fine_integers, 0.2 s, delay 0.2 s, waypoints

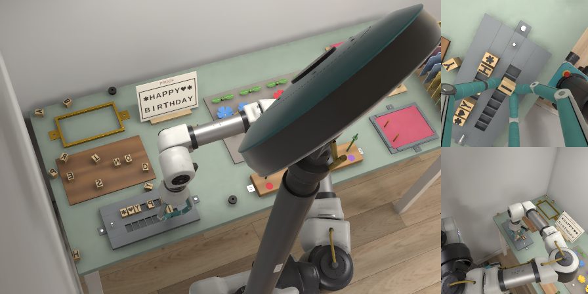R 393 54 54, 2 1 -100, -99 -10 -2, 17, tips 0 -31 201, 6 3 199, -7 3 199. Base. Camera -229 280 1572, 45 -24 -86, -29 -95 11
39278,5403,5447,-23212,20928,-126,1656,0,-3071,20127,550,280,19921,-660,275,19907,0,0,0

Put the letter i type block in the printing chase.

39324,5446,5162,-23247,20967,-255,165,0,-2712,20055,406,-36,19818,-408,31,19961,1,8,-1
